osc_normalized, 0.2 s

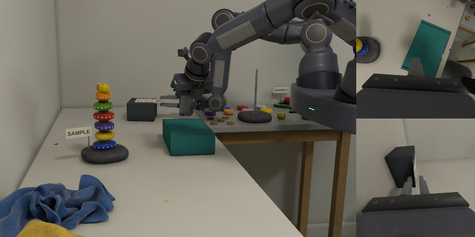R 593 -425 76, 92 -40 -3, 3 0 100, 18. L 579 41 141, 18 -51 -84, -95 -32 0, 0. Base. Camera 773 1319 407, -13 -97 -22, -99 14 1

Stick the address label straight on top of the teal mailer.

[0.000, 0.000, 0.000, 0.007, 0.005, 0.000, 1.00, 0.000, 0.000, 0.000, 0.000, 0.000, 0.000, 0.99, 0.000, 0.000, 0.000]
